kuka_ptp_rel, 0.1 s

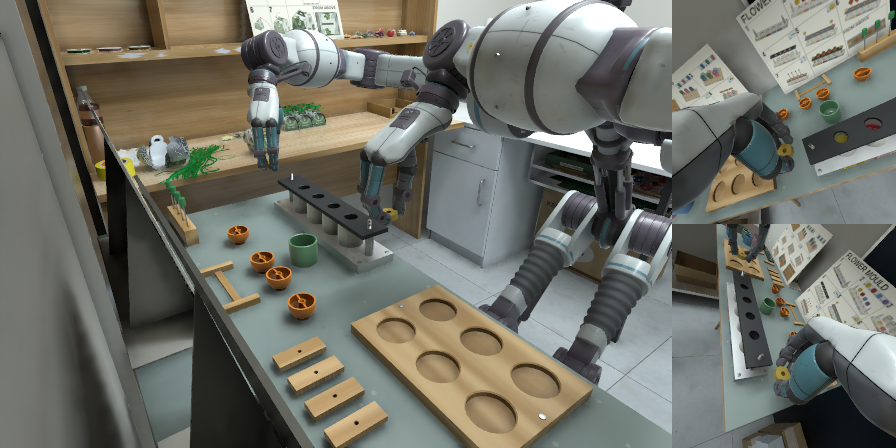R joints -38 83 84 115 111 -68 -31, 567 -490 108, 0 0 -100, 68 74 0, 20, tips 22 36 153, 33 77 154, 9 75 154. L joints 137 21 -87 128 66 -100 105, 572 -102 124, 0 0 -100, -100 -2 0, 20, tips 21 -35 153, 34 -74 155, 9 -77 154. Torso joints 274. Camera 1020 336 408, -55 -71 -45, -79 62 -2

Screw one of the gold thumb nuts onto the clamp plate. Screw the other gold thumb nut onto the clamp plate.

R: PTP_REL {A1 0.54, A2 0.77, A3 -0.11, A4 0.37, A5 1.76, A6 -1.45, A7 -2.72}
R: GRIP(5.5)
L: PTP_REL {A1 -0.23, A2 -1.39, A3 -0.01, A4 -0.96, A5 -0.39, A6 -0.20, A7 0.39}
L: GRIP(5.3)
L: SET_thumb({thumb_x 0.1, thumb_y -1.2, thumb_z -0.5})
L: SET_middle({middle_x 0.3, middle_y 1.0, middle_z -0.3})
